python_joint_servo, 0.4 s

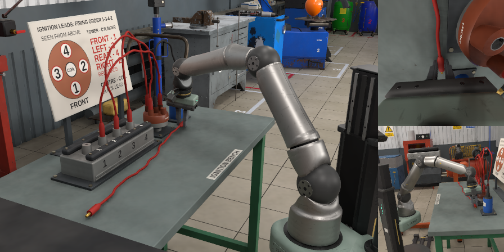R joints 84 33 10 75 -12 64 -111, 157 -615 843, -6 -17 -98, 65 -76 9, 15. Torso joints 292. Base. Camera 832 754 1397, -43 -83 -35, -89 46 0
arm.servo_j([1.458, 0.580, 0.170, 1.317, -0.211, 1.112, -1.941])
arm.gripper.move(0.015)
torso.move(0.292)
base.move(0.000, 0.000, 0.000)

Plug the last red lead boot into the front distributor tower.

arm.servo_j([1.563, 0.541, 0.221, 1.306, -0.017, 1.122, -1.930])
arm.gripper.move(0.000)
